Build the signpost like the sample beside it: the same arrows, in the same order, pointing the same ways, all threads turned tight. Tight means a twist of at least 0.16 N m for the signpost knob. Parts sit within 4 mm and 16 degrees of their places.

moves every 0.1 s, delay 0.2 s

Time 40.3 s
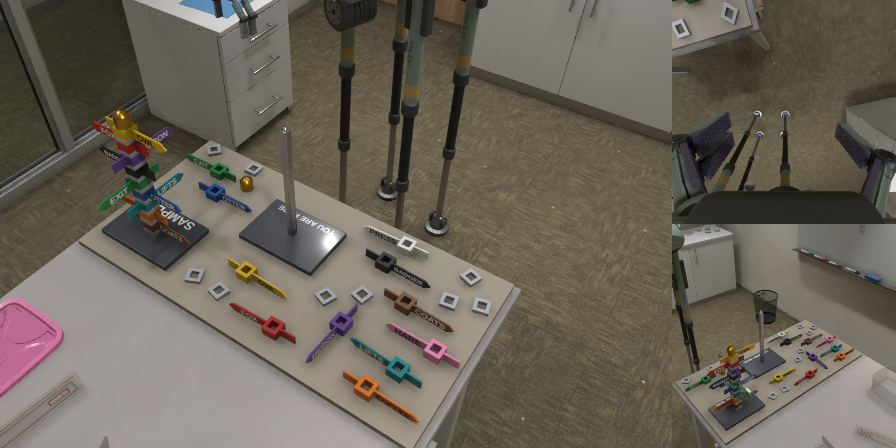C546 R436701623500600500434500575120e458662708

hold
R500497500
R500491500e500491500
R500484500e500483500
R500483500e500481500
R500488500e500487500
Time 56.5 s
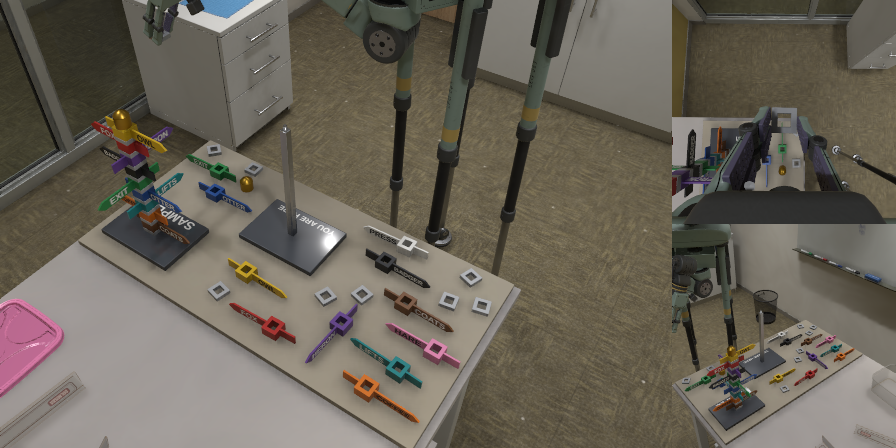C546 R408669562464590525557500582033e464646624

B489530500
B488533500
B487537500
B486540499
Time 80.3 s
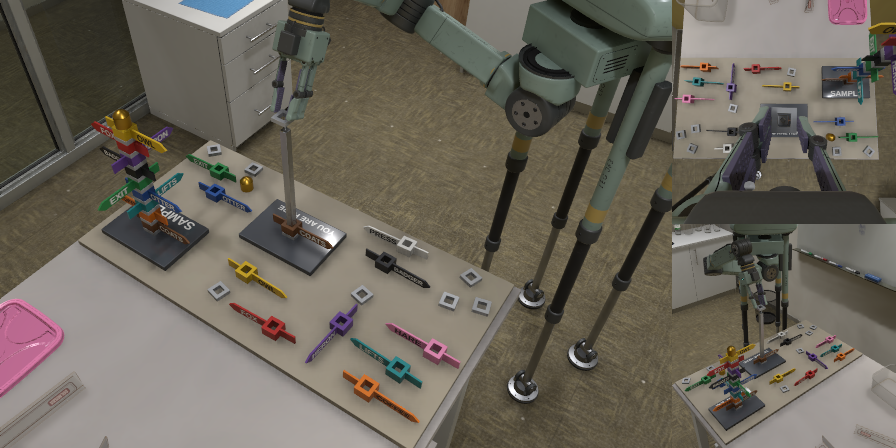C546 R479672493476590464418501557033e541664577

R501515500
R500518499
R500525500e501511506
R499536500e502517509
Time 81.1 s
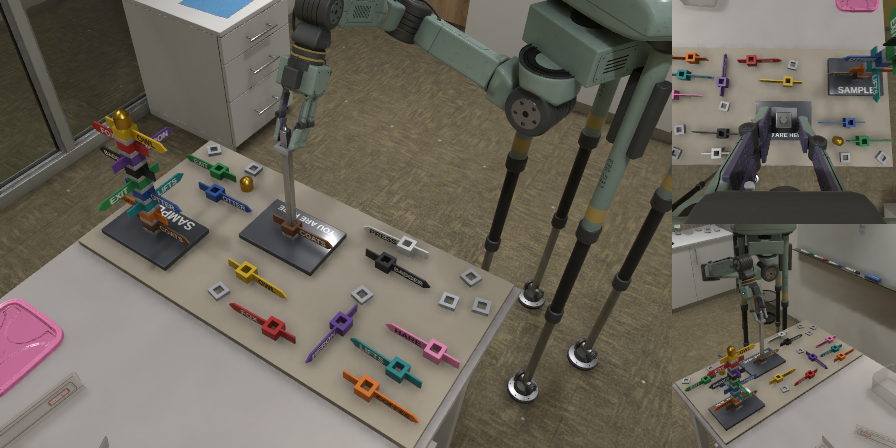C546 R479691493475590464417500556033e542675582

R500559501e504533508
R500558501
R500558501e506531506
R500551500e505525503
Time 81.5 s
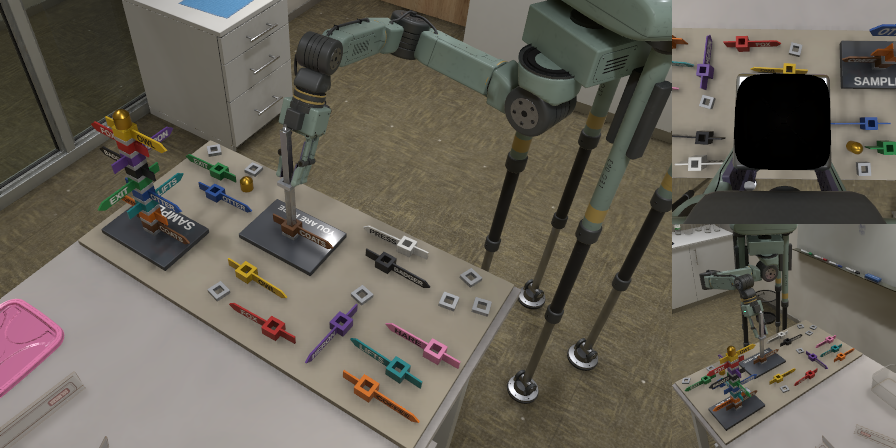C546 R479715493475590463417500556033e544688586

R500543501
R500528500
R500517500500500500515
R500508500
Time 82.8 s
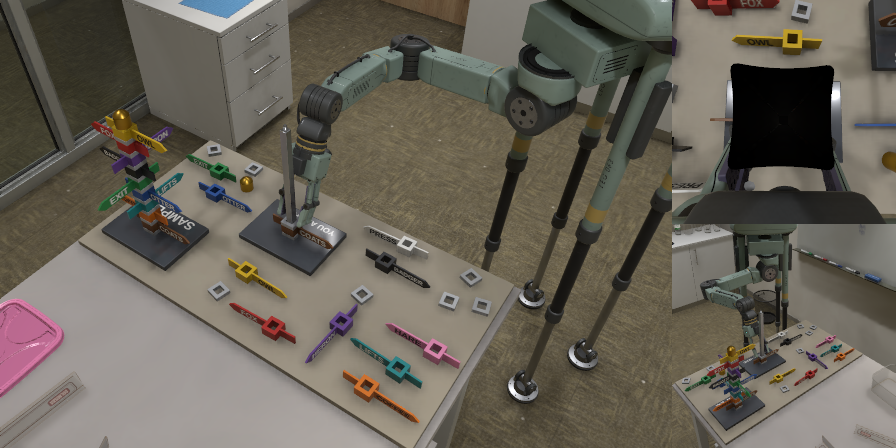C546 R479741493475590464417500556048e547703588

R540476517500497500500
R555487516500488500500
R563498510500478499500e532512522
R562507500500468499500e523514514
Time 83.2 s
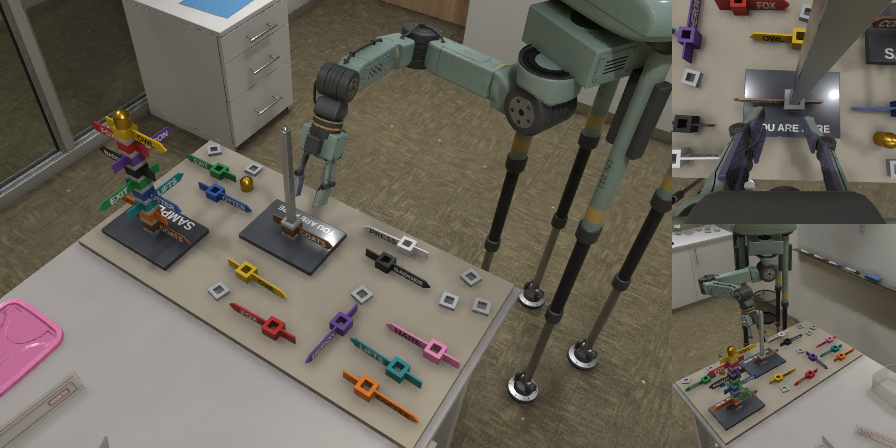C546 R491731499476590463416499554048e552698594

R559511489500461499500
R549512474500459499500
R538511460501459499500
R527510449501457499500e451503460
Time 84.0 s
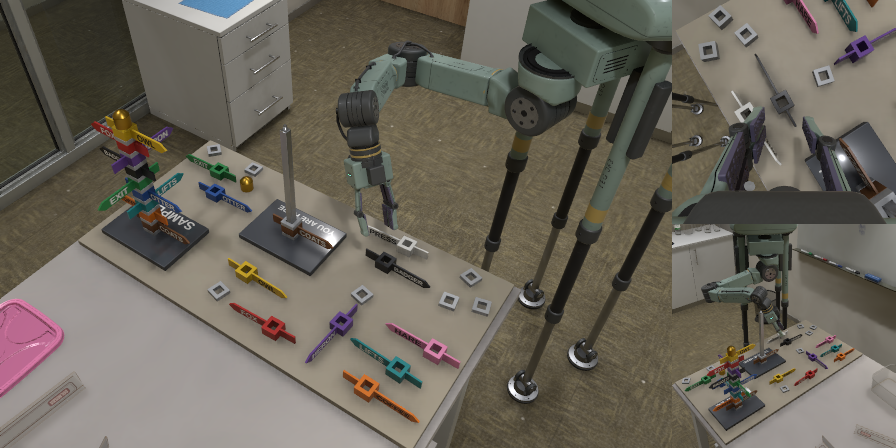C546 R524737480517590460408500460048e545706586

R495503435499475500500e464493426
R493503434499485501500e473492429
R491501434e482492435
R490500432e487492436
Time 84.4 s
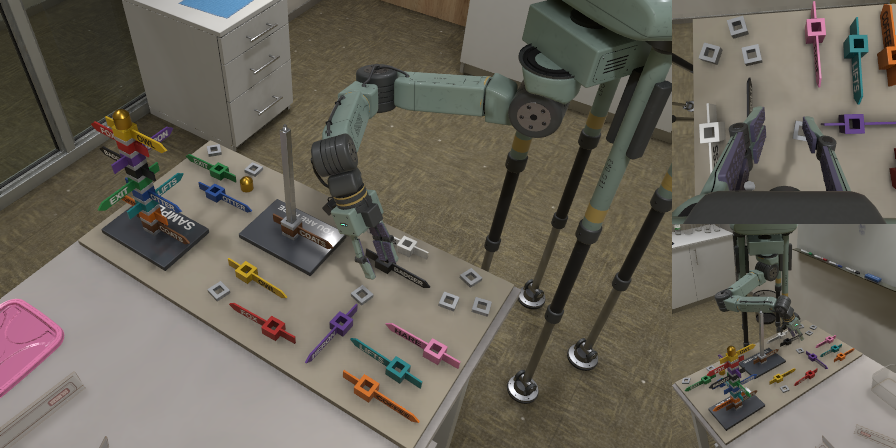C546 R523739452536590474439501421048e526704556

R489500431499501501500e492491434
R488501431e497491433
R488501435e502491435
R489502439e507493439
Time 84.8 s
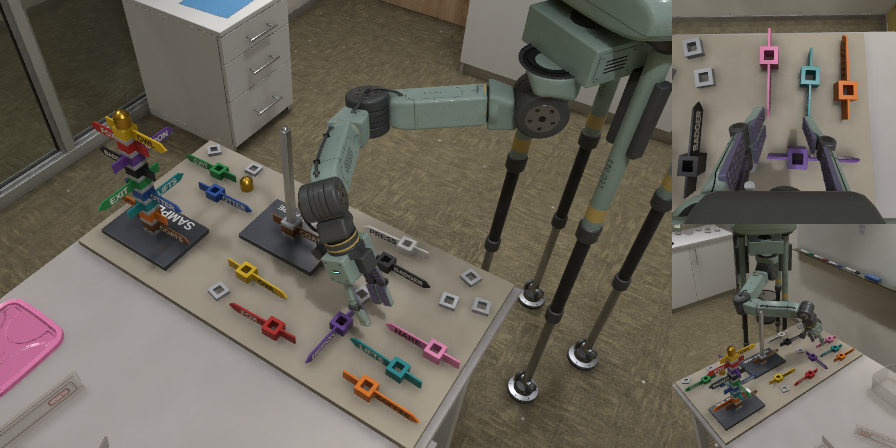C546 R519739424536590475442501418048e519700528

R491504449e509495448
R493506464e509497463
R494507477
R495505489
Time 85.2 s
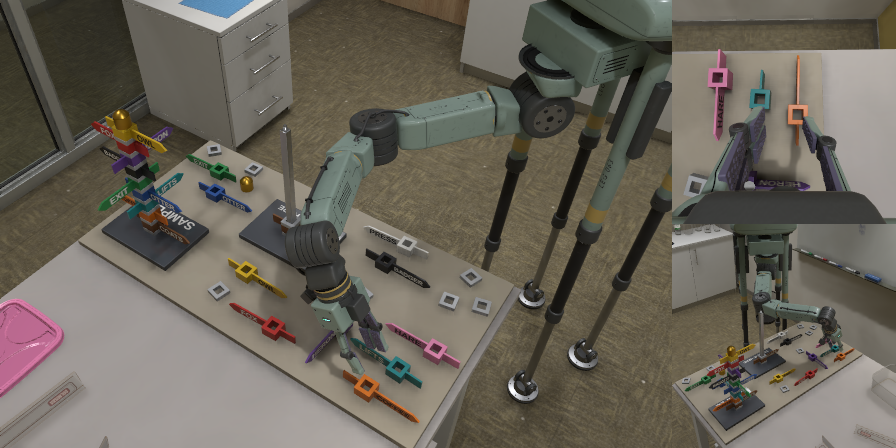C546 R515740401536590475442501418048e522697503

R497503496
hold
hold
hold
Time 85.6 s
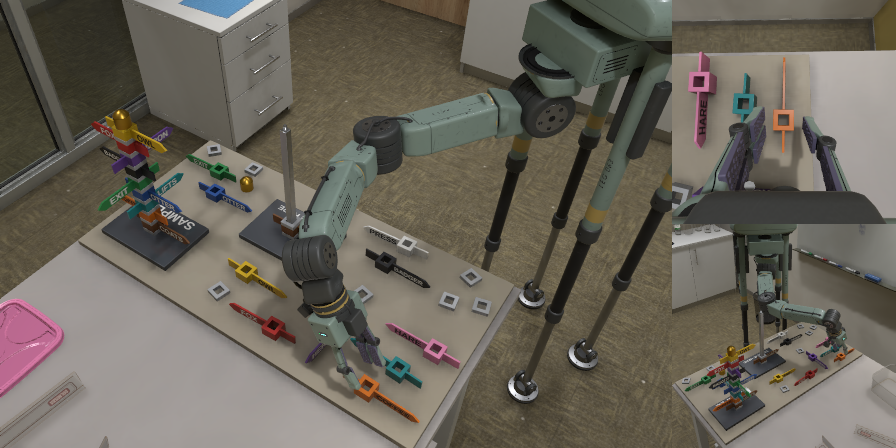C546 R514742396535590474441500419048e523697496

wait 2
R500510501
R501521501
R501525500
R500522500
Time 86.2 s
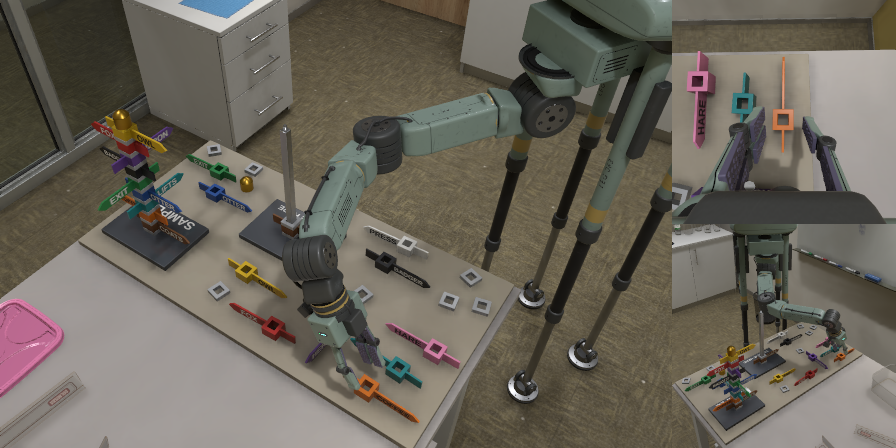C546 R514742396535590474441500419048e523698497

R500514500500501500500
R500508500500501500476
R500503500
hold
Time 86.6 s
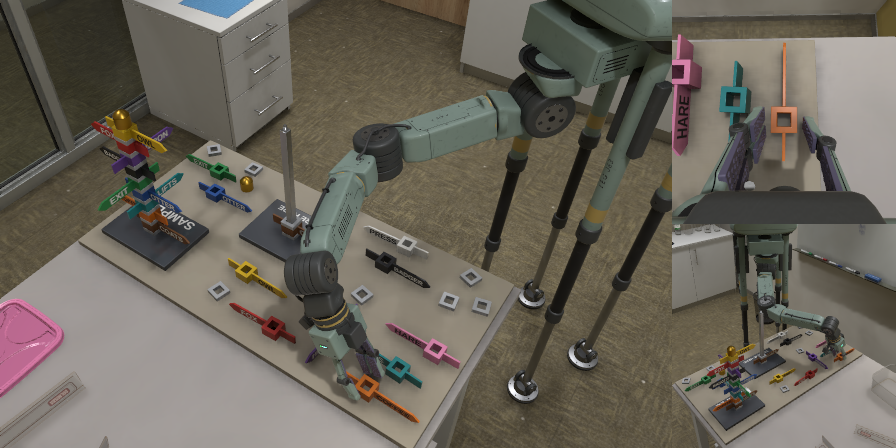C546 R514752397535590474441500419048e524703497

R500501500
hold
hold
hold
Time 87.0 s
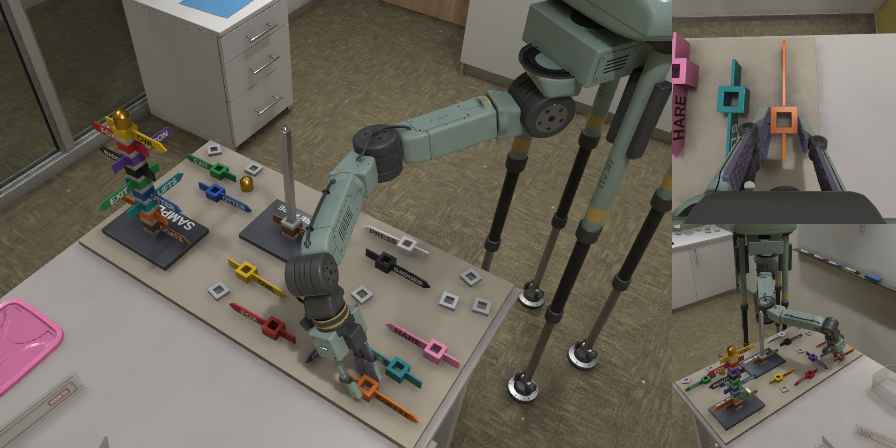C546 R514753397535590474441500420034e524704497

hold
hold
R499489503e498491502
R497476507500501500500
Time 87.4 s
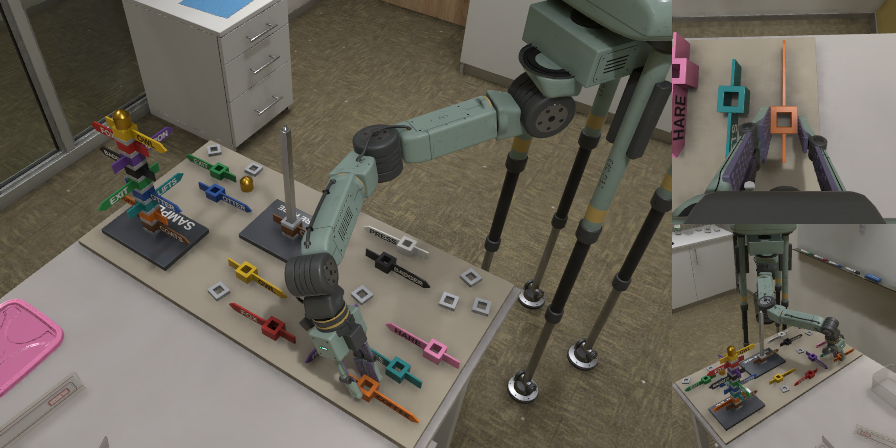C546 R514753397535590474441500420033e524704497

R493461515500503500500
R490453523500508499500
R487448528500517500500e490475537
R487448531501526499500e491474545
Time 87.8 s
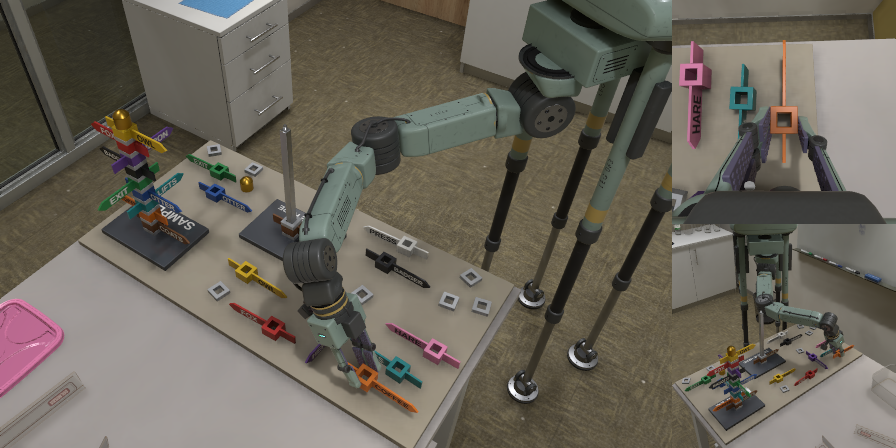C546 R513744400534590473439500421033e522699500

R487452530501534499500e494475549
R486456529500540499500e497475550
R487462528500543500500e501473547
R487464527500544500500e504470541
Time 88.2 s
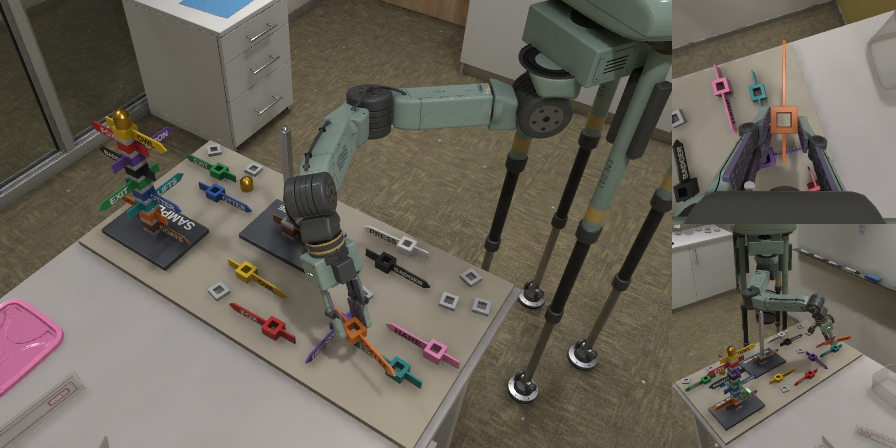C546 R507723412524590464416500446033e519689518

R487464528500544499500e507466535
R486465529500544499500e510463529
R486466530500545499500e512461524
R486467530500545500500e514460518
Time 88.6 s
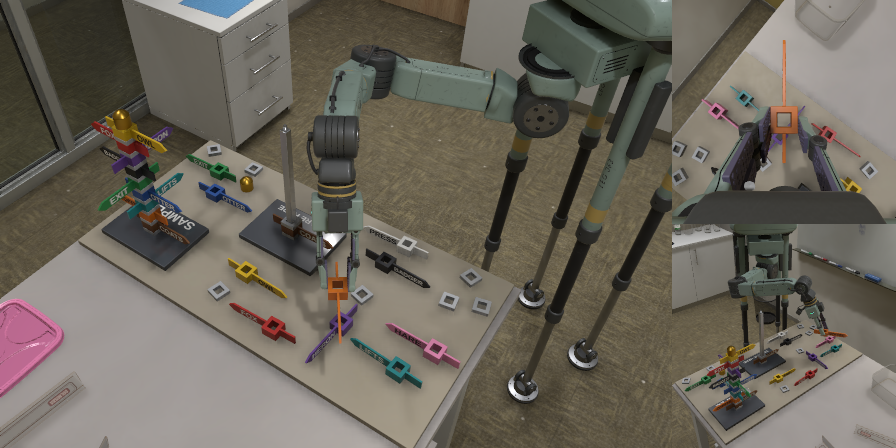C546 R503710422501590456400499497033e521677535

R486467531500544500500e513466511
R485468533501544500500e508478503
R484469535501545500500e504488497
R484471535500545500500e505484495
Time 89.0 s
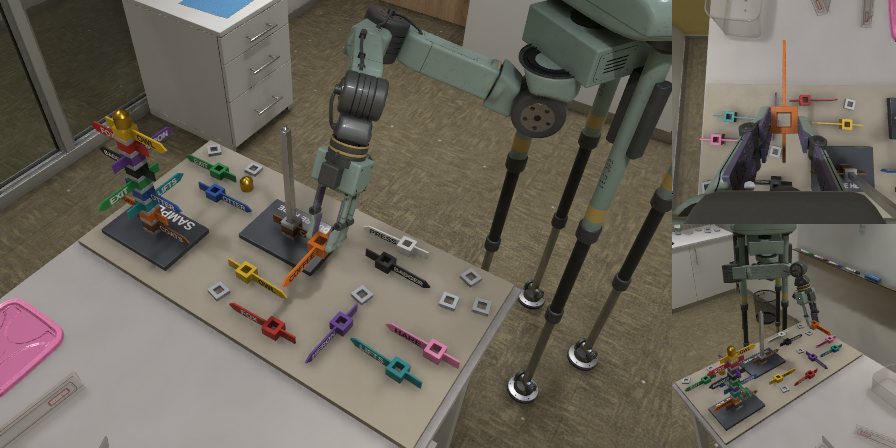C546 R497694436472590466422500562033e526662544

R484472535500545500500e509475495
R485472537500545500500e512471494
R485474539501544500500e512473493
R484476543501544500500e512475494
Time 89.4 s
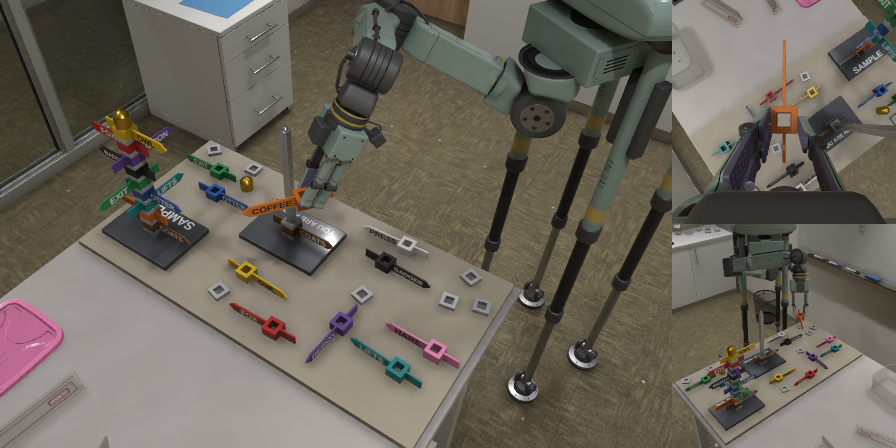C546 R490682450458590489474500597033e529654543

R483478548500541500500e512480500
R483481551500534500500e510486508
R486488551500524500500e508493516
R490497546501515500500e507498522
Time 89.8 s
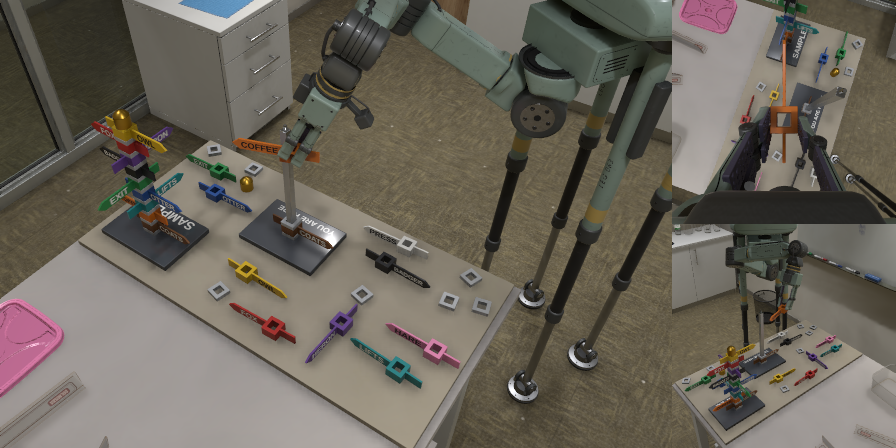C546 R484672468459590515534500594033e534644541

R495505535501508500500e506502522
R498508523
R500506511
hold
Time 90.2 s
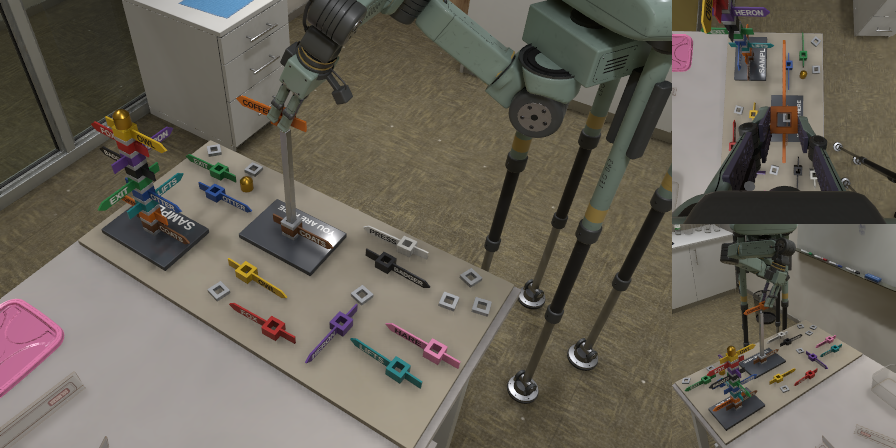C546 R480670487464590525557500582033e537643549

hold
hold
hold
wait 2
R500507500
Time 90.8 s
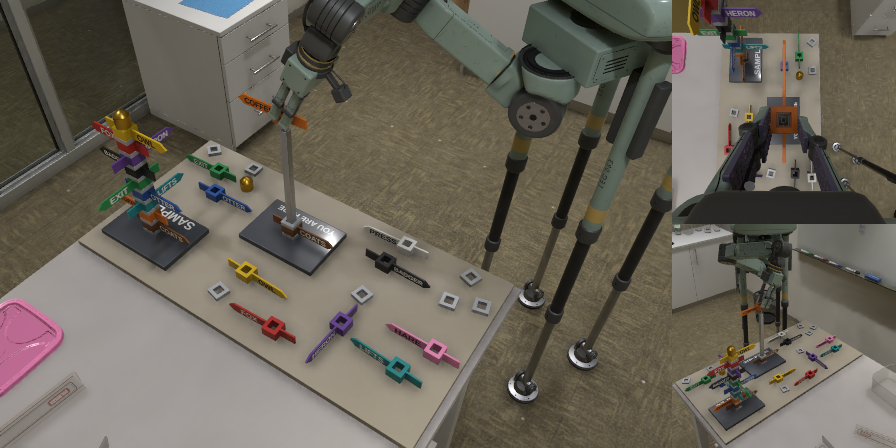C546 R480671489464590525557499582033e538644552

R500513500
R500516500
R500515499499500500500
R500519500
R500525500e497508506
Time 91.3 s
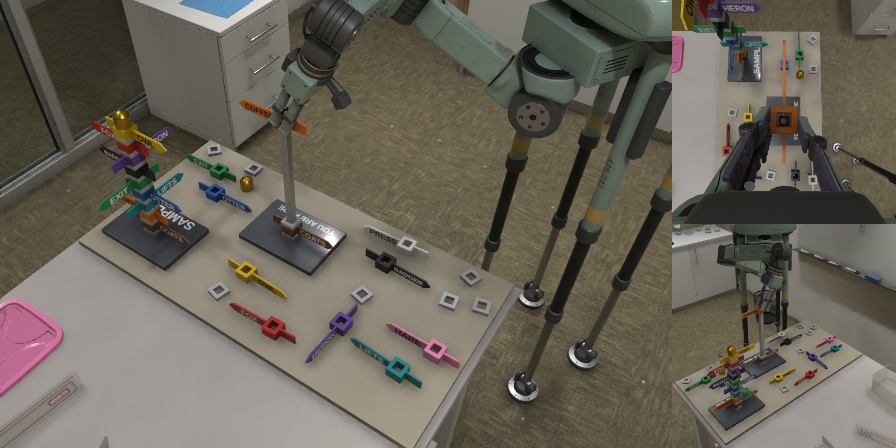C546 R480675489464590526557499582033e537646553

R500535500e496512507
R500544500e494517508
R500550500e492522508
R500554500e492524508
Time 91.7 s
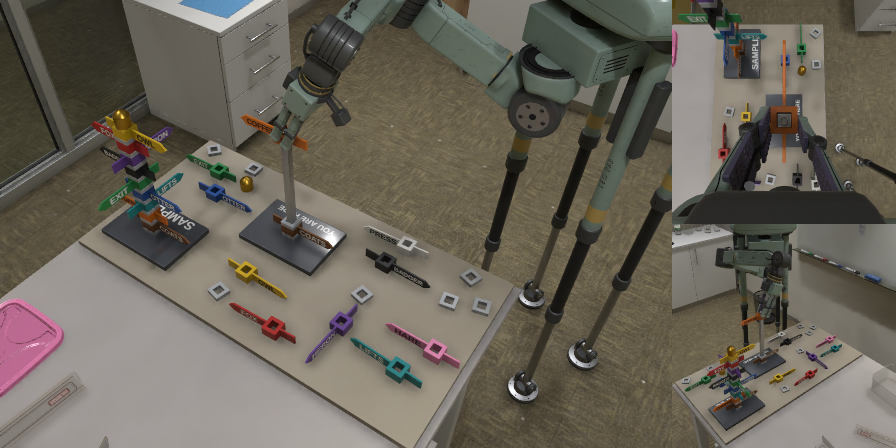C546 R480685489464590525557500582033e536650556

R501558500e491526507
R500558500e492526505
R500556500e492525504
R500554500e493524502
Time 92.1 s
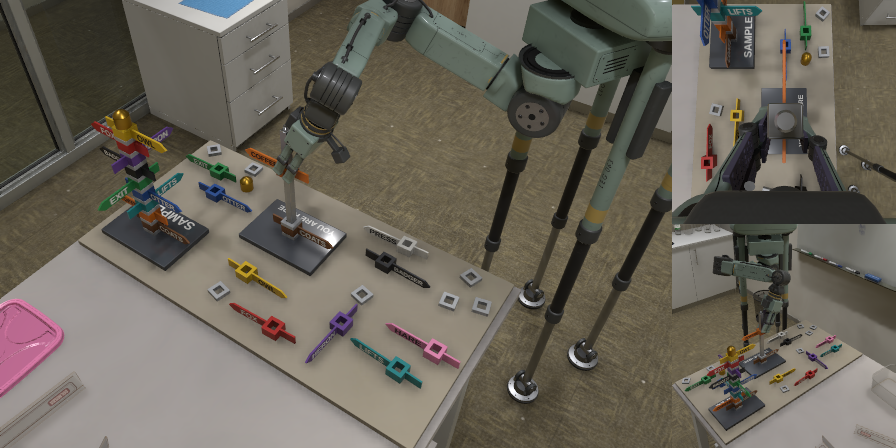C546 R480707489464590525557500582033e532660559

R501549500500500500500
R501540500
R501526500
R500516500500500500515
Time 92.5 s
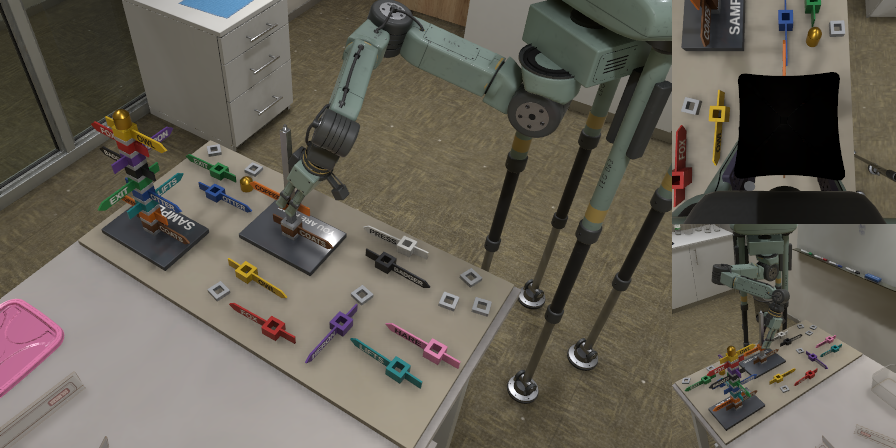C546 R480728489464590525557500582033e529670560

R500507500
R499503500
hold
R500500500
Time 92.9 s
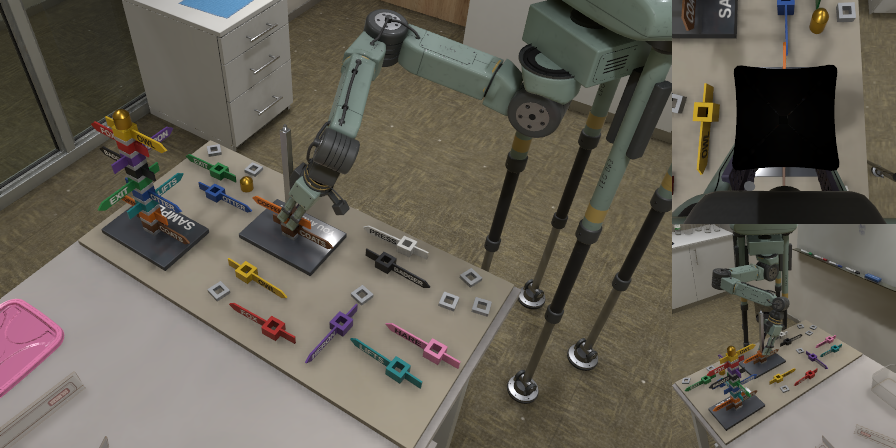C546 R480738489464590525557500582035e528674560

hold
hold
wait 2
R503489497
R506477492e500486494
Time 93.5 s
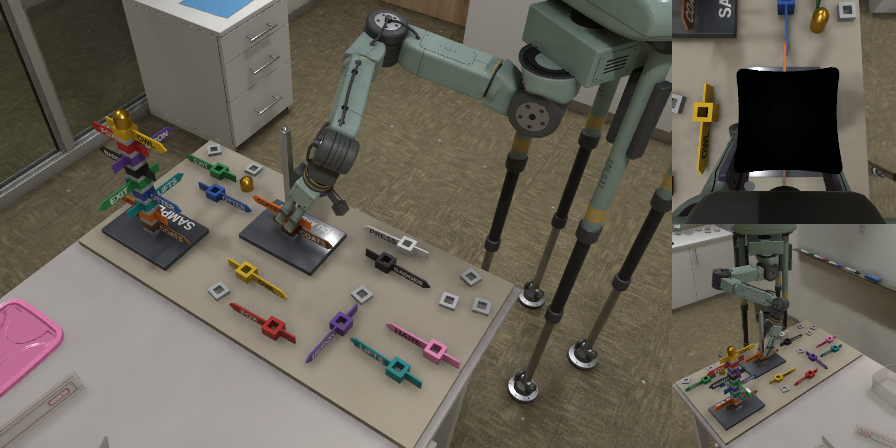C546 R480738489464590525557500582048e528674560

R506470477e496483480
R502474461500501500500e490487464
R492489447500504500500e484497447
R480504442500506500500e483507437
